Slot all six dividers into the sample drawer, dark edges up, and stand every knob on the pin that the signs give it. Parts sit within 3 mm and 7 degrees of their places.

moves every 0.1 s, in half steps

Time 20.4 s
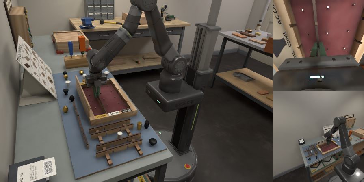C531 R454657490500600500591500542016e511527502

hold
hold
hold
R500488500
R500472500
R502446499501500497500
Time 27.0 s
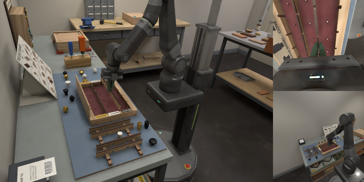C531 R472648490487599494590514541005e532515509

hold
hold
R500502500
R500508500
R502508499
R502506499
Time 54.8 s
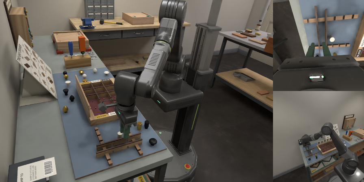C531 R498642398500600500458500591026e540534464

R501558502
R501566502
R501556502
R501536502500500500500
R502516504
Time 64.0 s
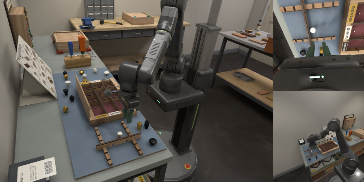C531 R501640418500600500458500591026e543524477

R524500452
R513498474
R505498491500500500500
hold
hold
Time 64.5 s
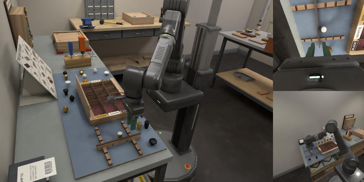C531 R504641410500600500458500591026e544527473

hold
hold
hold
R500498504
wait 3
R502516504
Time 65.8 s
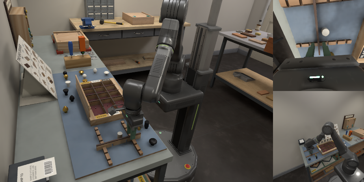C531 R504654411500600500458500591026e542532466

R499516503
R501502502
hold
R501498502500500500474
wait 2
R502498504
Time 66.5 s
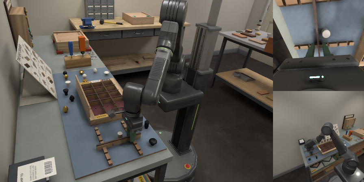C531 R504658411500600500458500591021e541534465

hold
hold
hold
hold
R501486502
R501468502
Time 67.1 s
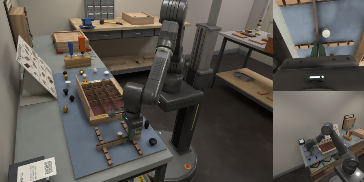C531 R504658411500600500458500591005e541533465

R501446502
R500428504
R500420520
R500424539
R498458569503500501500
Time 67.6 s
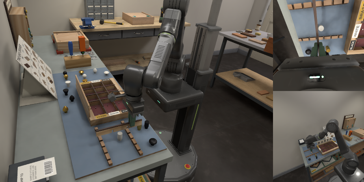C531 R504639415500600500458500591005e545524477

R496494592508500503500
R491514601508500503500
R482518601506500504500
R472518598506500504500
R466518595506500504500
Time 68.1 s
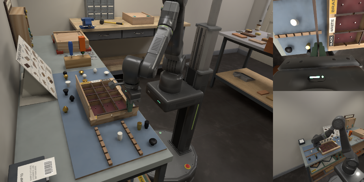C531 R500641441497600506458494590005e545518488

R461518593506500504500
R458518592506500504500
R460518586505500502500
R463516578505500502500
R474510558505500502500
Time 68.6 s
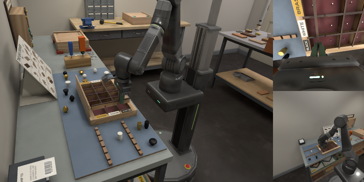C531 R489647465495599511458488590005e538517495

R484506538503500503500
R493502519
hold
hold
hold
hold
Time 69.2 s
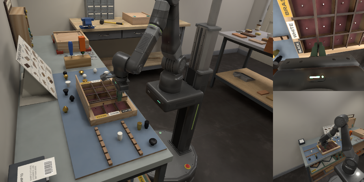C531 R487647470494599512458486590005e537517496

hold
R502500499
hold
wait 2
R501504502
R501508502
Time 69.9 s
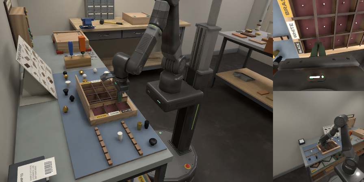C531 R487648469494599512458486590005e537518495

R501508502
R501506502
R500502500
R502500499
R502500499
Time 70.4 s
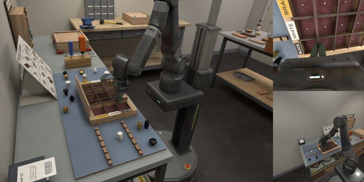C531 R487650469494599512458486590005e536518494

R502500499
R502500499497500499500
R501504502492500497500
R501508502489500494500
R499510503486500493500
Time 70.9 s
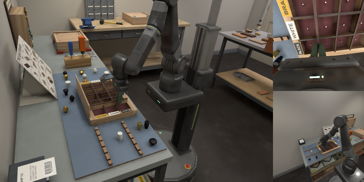C531 R487651469497600506458493590005e535518495

R499512503487500495500
R499512503489500496500
R501514502
R501516502
R503514501
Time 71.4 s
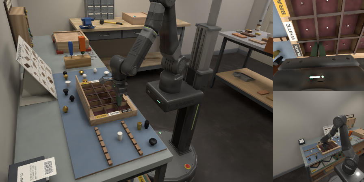C531 R486655470500600500458500591005e532519495

R501510502
R501506502
R501504502
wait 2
R501500502500500500511
hold
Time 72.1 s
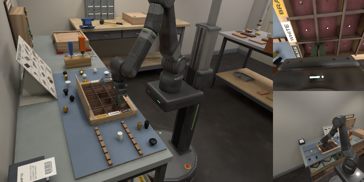C531 R486657470500600500458500591005e531520493

hold
hold
R503496501
R503480501
R503460501
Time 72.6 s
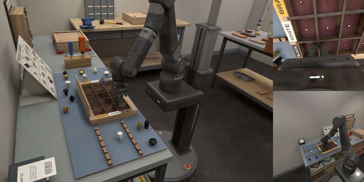C531 R487656470500600500458500591016e532520494

R502434499
R507418490500500500522
R527438463
R545472435
R555500422
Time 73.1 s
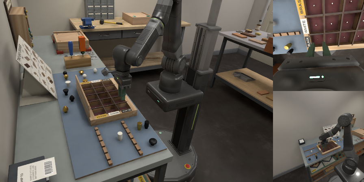C531 R491640464500600500458500591026e542514501

R557514419
R558520416
R558520416
R556518421
R551516428
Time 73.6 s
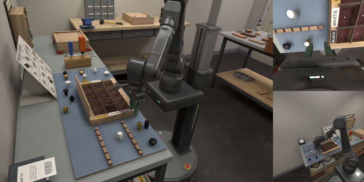C531 R508645439500600501458499591038e547518488

R537512446
R524508467
R511502486
hold
hold
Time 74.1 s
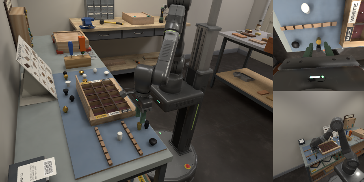C531 R514647430500600500458500591038e549520482

hold
hold
hold
R500498504
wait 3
R501518502
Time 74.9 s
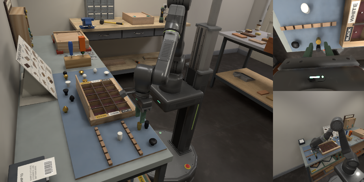C531 R514647430500600500458500591038e549520483

R502538504
R502544504
R501536502
R499520503
R499506503
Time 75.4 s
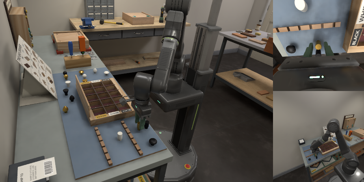C531 R514656430500600500458500591038e547524476

hold
R501498502500500500462
hold
hold
hold
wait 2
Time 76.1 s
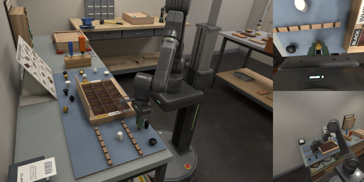C531 R514656430500600501458500591021e547524476

hold
hold
R499482503
R496462506
R483442516
R467432528
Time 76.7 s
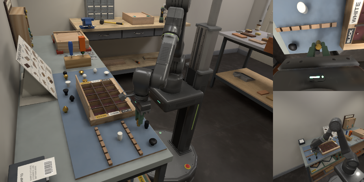C531 R512649432500600500458500591021e548521482

R444448545
R428472559
R421490563
R419496563
R417498564
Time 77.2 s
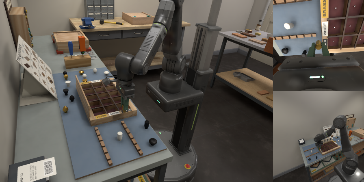C531 R493642446500600500458500591021e540518492

R418498566
R420498565
R419500563
R419500563
R419500563
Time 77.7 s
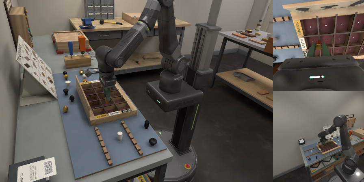C531 R470642464500600500458500591021e529520497

R422500564
R423506562
R434520552
R450534540
R473536523
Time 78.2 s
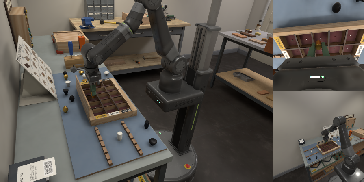C531 R450647479501600500458500591021e515525500

R491528509
R501516502
hold
hold
hold
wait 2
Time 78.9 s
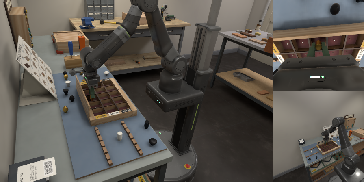C531 R449651480500600501458500591021e512527499

R504498498
hold
hold
hold
R503500501
R503502503
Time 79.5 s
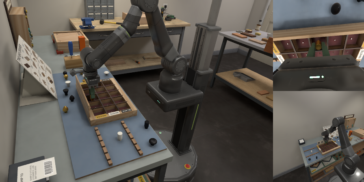C531 R449651479500600500458500591021e512527499

R502506504
R501506502
R502506499
R502508499
R503508501
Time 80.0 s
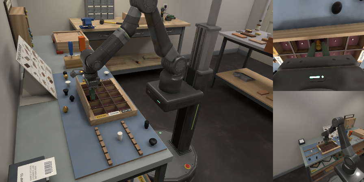C531 R449654479500600501458499591021e511528498

R503508501
hold
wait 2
R500500500500500500510
R500500500500500500506
hold
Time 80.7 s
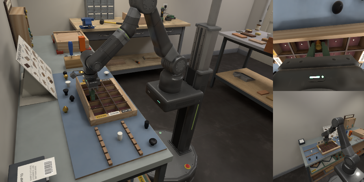C531 R449654479500600501458499591031e510529497

hold
R503488501
R503472501
R500448500
R497422497
